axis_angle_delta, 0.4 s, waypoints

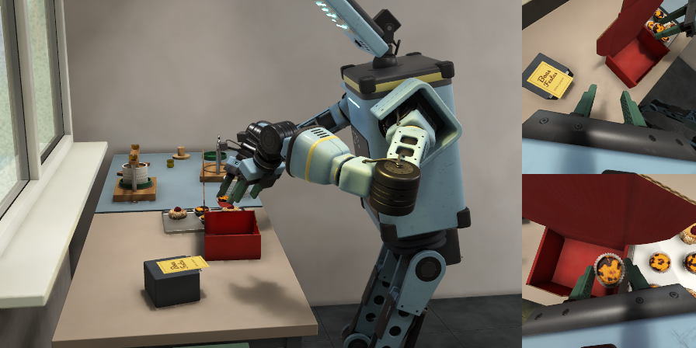R 484 -50 124, 48 27 -84, 49 -87 0, 52. L 428 263 226, 37 -46 -81, -79 -62 0, 44. Base. Camera 453 1843 703, -4 -97 -26, -100 4 0

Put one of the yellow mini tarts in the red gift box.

right position: 1.5 12.7 -1.3; rotation: 0.01 0.00 -1.00 20.8; gripper: 5.2
left position: 0.0 0.0 0.0; rotation: -0.92 0.38 0.06 0.1
